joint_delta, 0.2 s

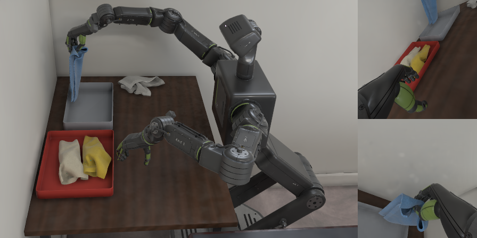R joints 121 41 -109 65 -97 63 -141, 668 -335 1055, 16 -4 -99, 96 -21 16, 0, tips 15 46 122, 24 58 126, 3 58 125, -13 52 122, -27 53 109. L joints 124 67 -118 125 86 -49 30, 431 201 903, 0 -6 -100, -85 53 -3, 64, tips 15 -7 124, 21 -86 125, 4 -86 125, -13 -87 121, -28 -89 109. Torso joints 286. Base. Camera 481 1466 1935, -13 -82 -56, -99 11 6

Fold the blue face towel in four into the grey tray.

R491494500489498491498500t504526486i496481492m501490495r500500500l500500500 L500500500500500500500501t500500500i500500500m500500500r500500500l500500500 B500500500
